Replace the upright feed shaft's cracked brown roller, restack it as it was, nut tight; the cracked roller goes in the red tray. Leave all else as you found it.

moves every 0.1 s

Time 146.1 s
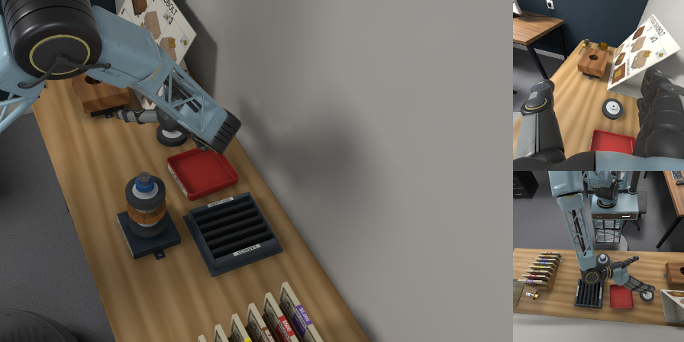C548 R459727515445538574578492562152t500408676i530590678m500590678r470590678e439612418

hold
R500499500
R500495500e500495500
R500490500e500490500
R500485500e501485500
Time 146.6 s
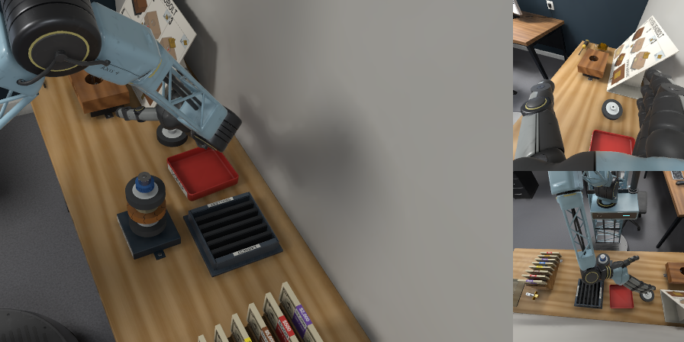C548 R459725515445538574578492562152t500408676i530590678m500590678r470590678e439610418

R500482500e501481500
R500477500e500477500
R499474499e498475500
R499472500e496474499
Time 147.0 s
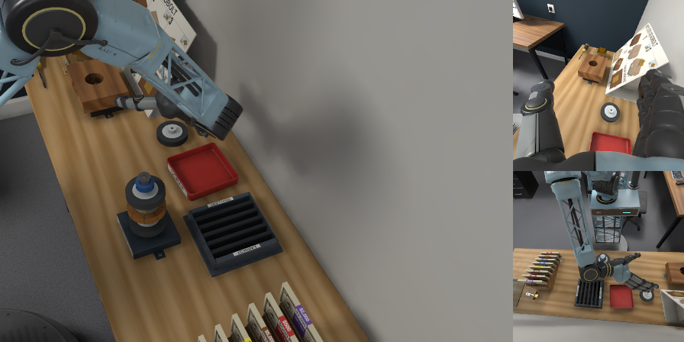C548 R459716515445538574578492562152t500408676i530590678m500590678r470590678e438600418

R500475500e498477499
R501478500e500479500
R501479500e500479500
R500479500e500479500
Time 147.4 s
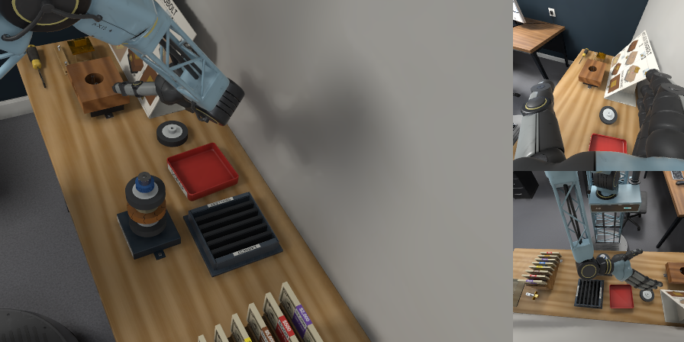C548 R459706515445538574578492562152t500408676i530590678m500590678r470590678e438591418

R499479500e500479500
R500480500e501479500
R500479500e500479500
R500479500e500479500
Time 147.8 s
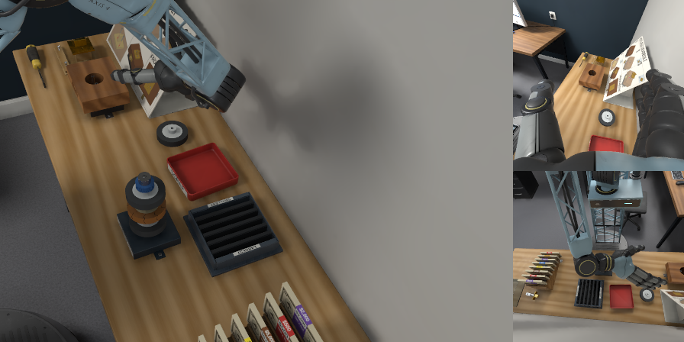C548 R459698515445538574578492562152t500408676i530590678m500590678r470590678e438582418

R500480500e501480500
R500479500e500479500
R500479500e500479500
R499479500e500479500
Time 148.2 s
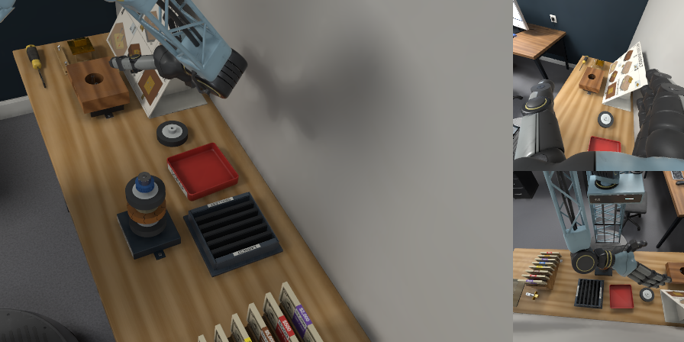C548 R459688515445538574578492562152t500408676i530590678m500590678r470590678e438573418

R500479500e500479500
R500479499e500479500
R500479499e501479500
R500479500e501479500
